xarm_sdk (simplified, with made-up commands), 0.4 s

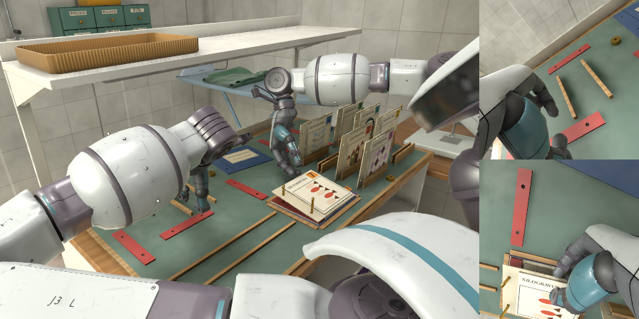R 708 -103 86, -92 5 -40, 40 4 -91, 23, tips 22 47 153, 30 87 156, 5 94 155. L 669 222 64, 0 1 -100, -94 -34 -1, 17, tips 24 -31 133, 26 -83 135, 9 -55 93. Base. Camera -23 404 519, 82 -37 -43, -42 -91 -2
right.set_servo_cartesian([708.3, -103.4, 86.4, -113.6, -3.5, 88.3])
right.set_gripper_position(167)
right.move_thumb(21.6, 46.6, 153.0)
right.move_index(29.9, 87.1, 155.8)
right.move_middle(4.5, 93.6, 155.0)
left.set_servo_cartesian([668.6, 222.4, 63.6, -179.6, 0.4, -70.3])
left.set_gripper_position(124)
left.move_thumb(24.0, -30.8, 133.4)
left.move_index(25.9, -82.7, 135.1)
left.move_middle(8.5, -54.5, 92.5)
base.move(0.0, 0.0, 0.0)

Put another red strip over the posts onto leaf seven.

right.set_servo_cartesian([663.0, -135.7, 125.5, -127.6, -7.8, 90.2])
right.set_gripper_position(147)
right.move_thumb(21.6, 47.6, 153.0)
right.move_index(29.9, 89.8, 154.6)
right.move_middle(5.9, 88.6, 154.5)
left.set_servo_cartesian([669.9, 233.3, 42.3, -178.8, 0.5, -70.3])
left.set_gripper_position(104)
left.move_thumb(23.9, -33.3, 133.3)
left.move_index(26.1, -82.2, 135.0)
left.move_middle(8.6, -54.3, 92.1)
base.move(-0.2, 0.0, 0.0)
